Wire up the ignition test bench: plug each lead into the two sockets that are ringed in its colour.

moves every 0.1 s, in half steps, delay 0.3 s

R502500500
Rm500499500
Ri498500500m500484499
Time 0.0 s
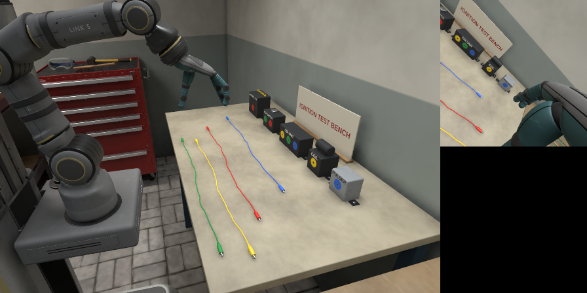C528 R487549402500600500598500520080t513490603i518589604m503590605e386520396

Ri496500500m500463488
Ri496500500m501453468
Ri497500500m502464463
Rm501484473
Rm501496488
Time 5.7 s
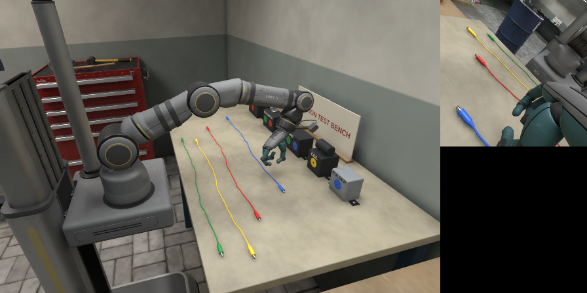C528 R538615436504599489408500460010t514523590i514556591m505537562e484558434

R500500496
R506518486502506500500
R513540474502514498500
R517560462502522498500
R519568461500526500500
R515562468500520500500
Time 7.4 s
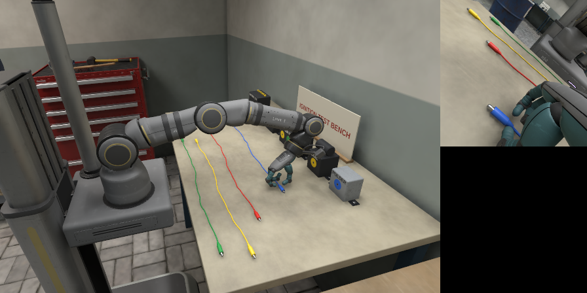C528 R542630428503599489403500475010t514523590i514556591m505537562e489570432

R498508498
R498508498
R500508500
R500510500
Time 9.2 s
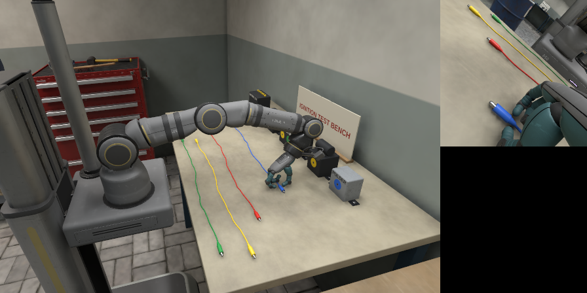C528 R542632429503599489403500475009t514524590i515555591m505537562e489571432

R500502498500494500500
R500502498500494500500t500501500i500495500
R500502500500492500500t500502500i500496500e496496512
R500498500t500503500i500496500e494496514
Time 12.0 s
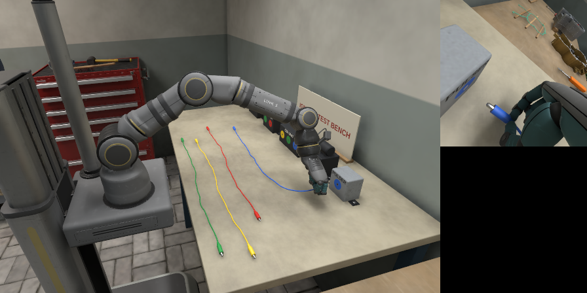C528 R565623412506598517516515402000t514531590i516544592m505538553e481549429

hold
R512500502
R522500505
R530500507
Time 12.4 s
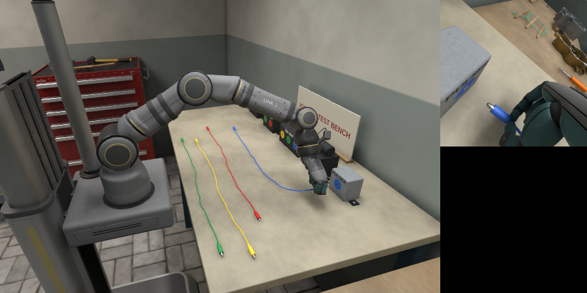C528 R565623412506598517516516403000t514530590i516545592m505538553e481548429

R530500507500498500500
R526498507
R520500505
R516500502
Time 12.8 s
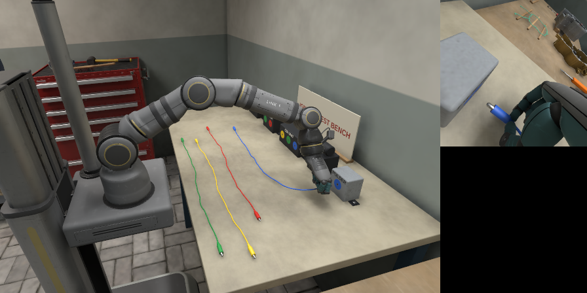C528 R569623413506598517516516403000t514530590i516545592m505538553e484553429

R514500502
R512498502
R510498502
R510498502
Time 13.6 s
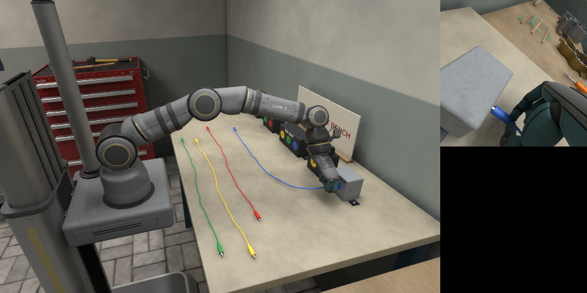C528 R574623414506598517516516403000t513531590i516545592m505538553e487559428

Rt502510495i499489493
Rt503511494i502488492
hold
R506498502t504517490i503483487
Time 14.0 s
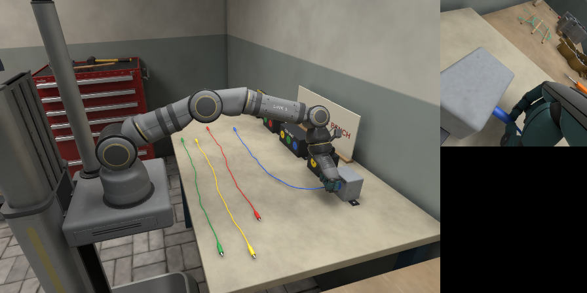C528 R574623414506598517516516403000t513531590i516545592m505538553e487560428

R510498506t505521486i505480483
R514496508
R516498510
R518498511
R520498511t506521486
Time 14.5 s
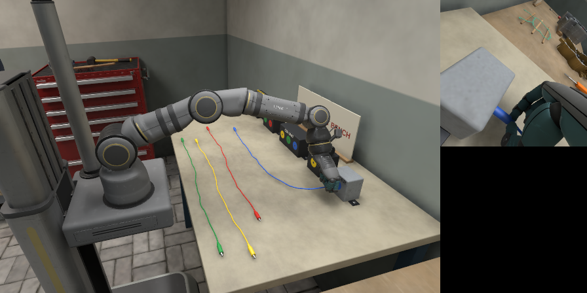C528 R574623415506598517516516403000t512532590i516544592m505538553e488561427

R514500508500500500500
R504498504
R500498502
hold
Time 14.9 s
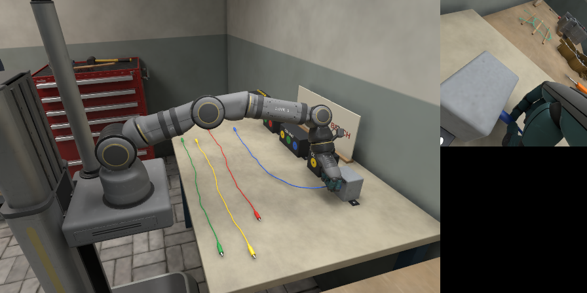C528 R576623415505598517515516402000t511532590i516545592m505538553e489566427

hold
hold
hold
R500498504t506518488i505481485
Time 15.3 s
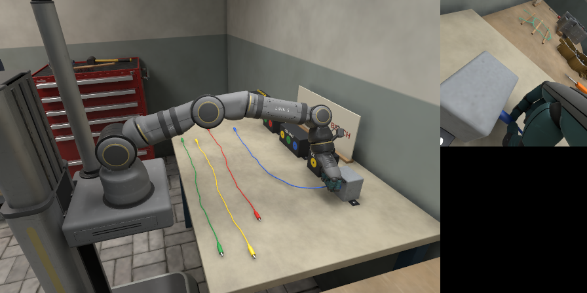C528 R575623415506598517515516402000t512532590i516545592m505538553e488563427

Rt504509495i502492493m500498503
R496496502t503496499i500505498m500500505
R494492502t502491501i499510499m500499506
R484480498t502490501i499510500
R476464495i499508501m500500505
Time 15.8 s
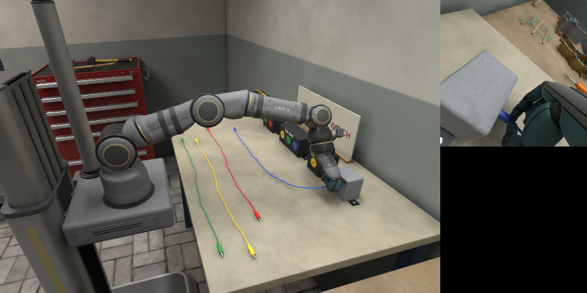C528 R575623415506598517516516403000t513532590i516547592m506536555e488562427

R460448505500494500500t500498500i499503500
R447440521498486500500i500499500
R432450556498474500500i500499500
R423466588496462500500
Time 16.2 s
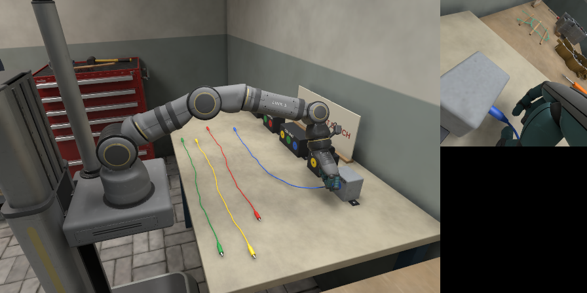C528 R571617416506598517518516403011t515523590i514557591m506536562e485555428

R423486616496450498500
R422498630494442498500
R424504636494438498500
R424506638494436496500
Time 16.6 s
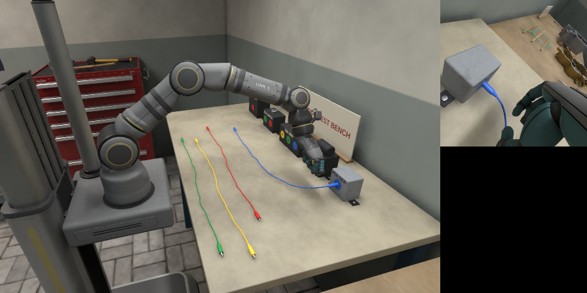C528 R560611427504599516535514407010t515523590i514556591m506537562e472539434

R426506636496434496500
R426508636496432496500
R426508634498430496500
R426506634498430494500
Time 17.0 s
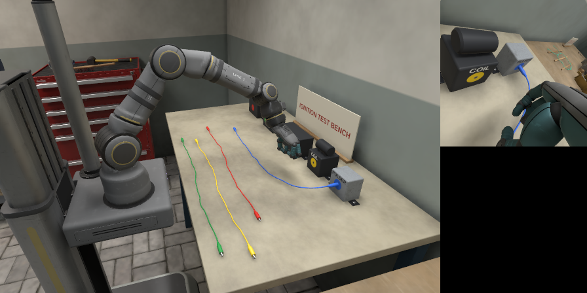C528 R547612450501599513567509426010t515523590i514556591m506537562e460531438

R426506634500430494500
R426506636500432494500
R426506636500434494500
R428506634500438494500
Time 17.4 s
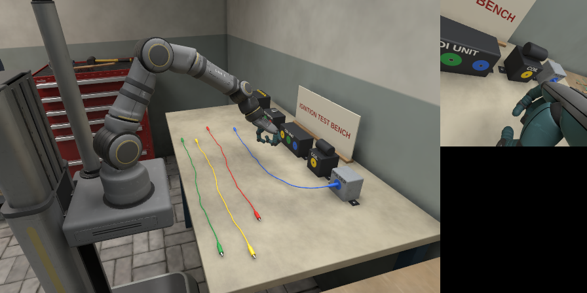C528 R533614476499599511593505463010t515523590i514556591m506537562e452527440

R430506628500444494500
R437506618502450496500e495508520
R447504599502460496500e499510518
R458504579502470498500
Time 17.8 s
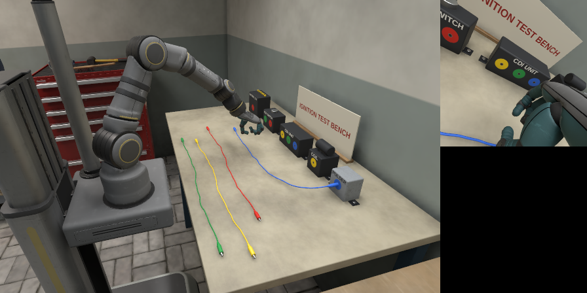C528 R522615496499599511600502494010t515523590i514556591m506537562e448527443

R473502549502482498500
hold
hold
hold
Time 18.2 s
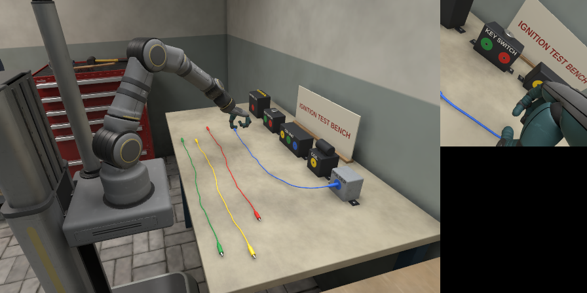C528 R514615512498599511599500515010t515523590i514556591m506537562e448529446

hold
hold
hold
R502498496
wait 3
B500501500
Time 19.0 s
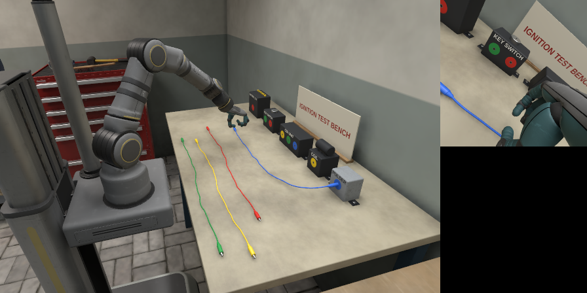C528 R514615512498599511599500515010t515523590i514556591m506537562e448529446

B502509500
B506523500
B509536500
B510540500
B508532500
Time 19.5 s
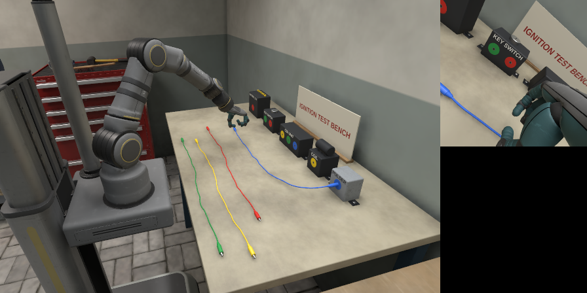C528 R514615515498599512599500515010t515523590i514556591m506537562e448529450

B504516500
hold
hold
hold
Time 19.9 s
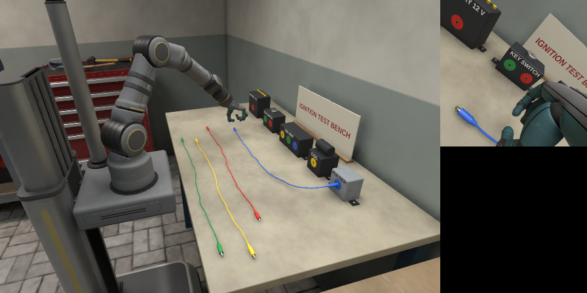C528 R514616530498599511599500515010t515523590i514556591m506537562e448529463

hold
hold
hold
R498518508
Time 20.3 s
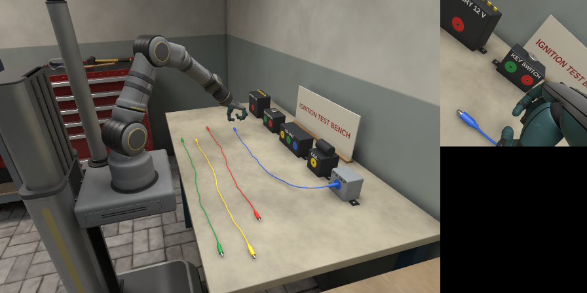C528 R514615528498599511599500515010t515523590i514556591m506537562e448529463

R495538520
R495558528
R495562528
R495560522
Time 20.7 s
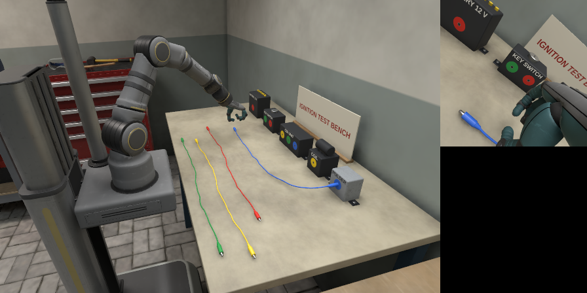C528 R513619531498599511599500515010t515523590i514556591m506537562e448530465

R498552514
R498540508
R500528502
R500516500
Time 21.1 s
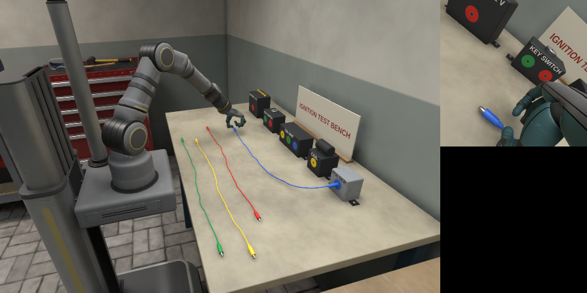C528 R512629534498599511599500515010t515523590i514556591m506537562e449535472

hold
hold
hold
R502500498500502500500t500504500i500495500
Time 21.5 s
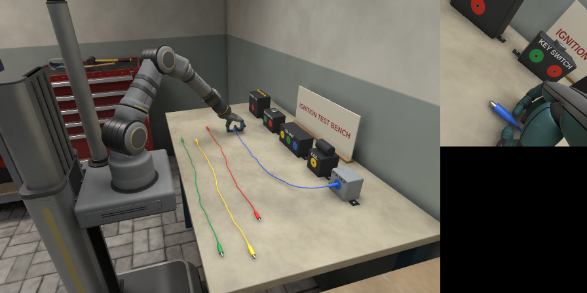C528 R512632535499599511599500515010t515523590i515556591m506537562e449537474

R502500498500504500500
R500500498500506500500
R500500498500506500500t500502500i500495500
R500500498500506500500t500502500
R502500498500506500500i500496500
R502500498500506500500t500502500i501496500
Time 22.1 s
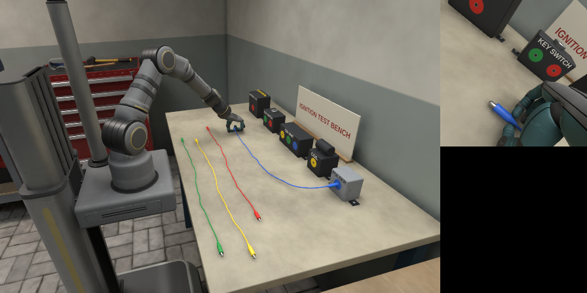C528 R512632535499599511599500513004t515527590i515551591m506537562e449538474

R500498498500506500500t500503500i501496500
R500486500t500499500i500500501
R502468498500504502500t500503498i500497498m500500499
R506446490500512504500t501507496i501493495m500500497
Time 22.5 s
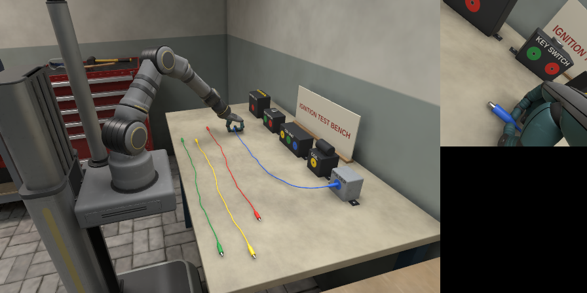C528 R512632535499599511600500510000t515529590i516546591m506537562e448538475

R511432474500524506500t501506497i501495496
R520438445500540508500t501505499i501496499m500500497
R528452415500552510500m500500497
R535474393502560514500
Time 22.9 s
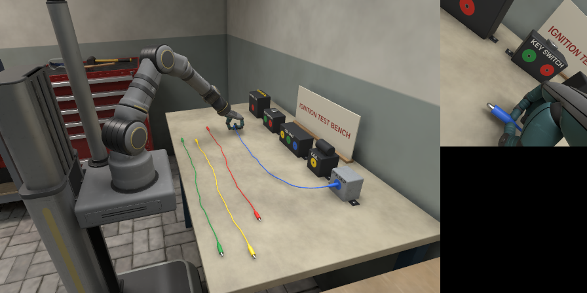C528 R513626534499599511600501505000t515530589i516545591m506537560e448535472

R539488387502566514500t501505498i501494497m500500497
R539498389504568514500t501506497i501493496
R537504391504568514500t500505498i500495497m500500497
R537504393506568514500i500495497
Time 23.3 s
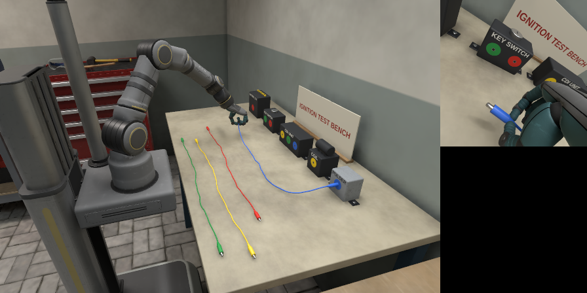C528 R517619520496599513597507476000t515530590i516545592m506537557e449531466

R535504393508568512500m500500498
R537504393508568512500m500501498
R537504391510566510500
R543506391510566510500
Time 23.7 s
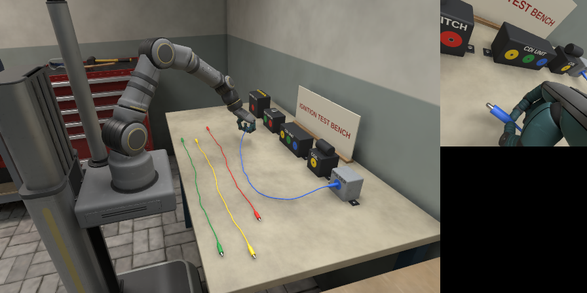C528 R523619502494598518579516440000t515530590i516545592m506537554e452531463

R549508393512566508500
R567510408512564508500
R584512430510558506500
R589512465508544504500t501506497i501494497
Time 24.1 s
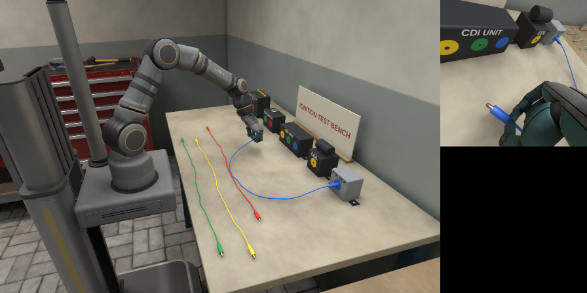C528 R530620485496597525549524416000t514530590i516545592m506538552e457531460

R580512490506528502500t501507497i501493496
R554508504504514500500t501509496i502492495
Rt501510495i502491494
Rt501511495i502490494
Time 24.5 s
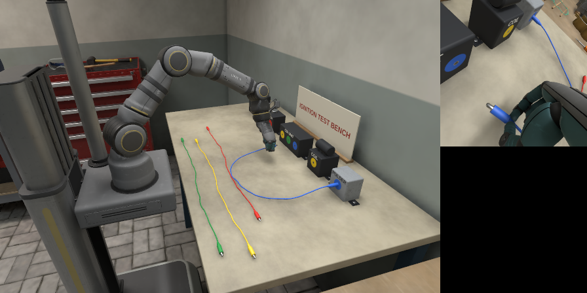C528 R543622474502595531519530407000t514530590i516545592m506538552e468540460

R502498500500500498500t501507497i501493497
Rt501505498i501495498
hold
Rt501506497
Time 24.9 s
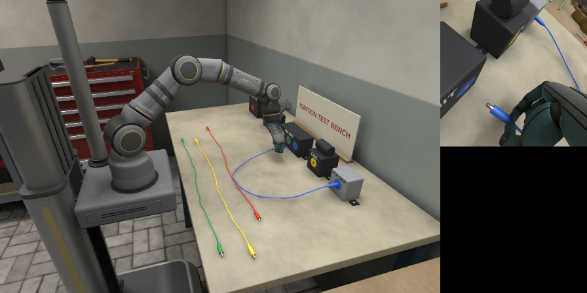C528 R548623475503595532515531406000t514531590i516544592m506538552e471543460

R506498500500500502500
R516498500500500504500
R526500503498502506500
R530500503498502506500
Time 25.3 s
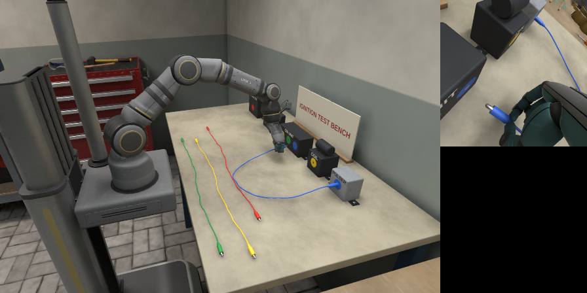C528 R548623475504595532516531406000t514531591i516545592m506538552e471543460

R528500505498502506500
R522498503
R518498505
R514500502
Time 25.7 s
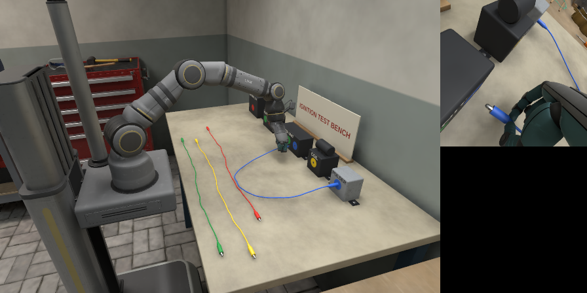C528 R552623476501595531514530406000t514531591i516545592m506538552e475549461

R512500502
R510500500
R510498500
R510498502
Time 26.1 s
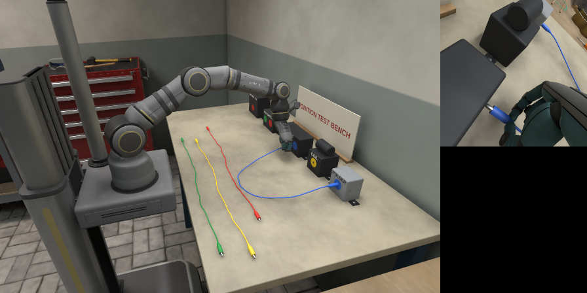C528 R555623477500595531513530406000t514531591i516545592m506538552e477553461

R508498502
Rt502507497i501493496
Rt502508496i501491495
Rt502509495i501490494
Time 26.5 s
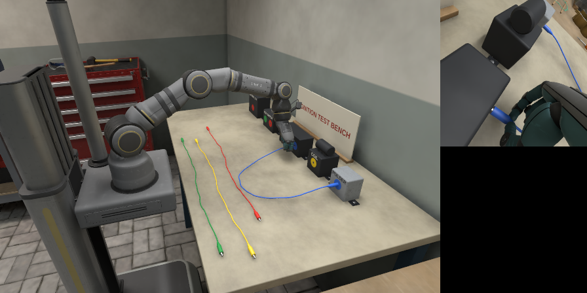C528 R557623477500595531513530406000t514531590i516545592m506538552e478555461

R504500500t502510495i501489493
Rt502512494i501488492
hold
Rt503512493
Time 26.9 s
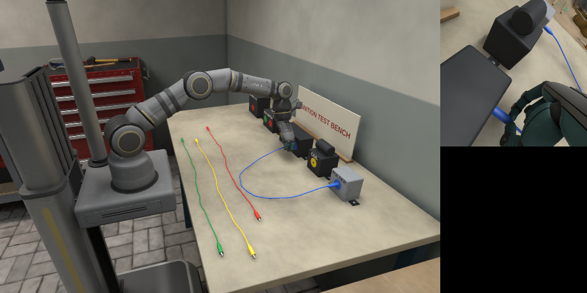C528 R557623477500595531513531406000t514531590i516545592m506538552e479555461

Rt503515491i503486490
R508498500t505521486i505481484m500500501
R512498502t505522485i505480483
R516498504
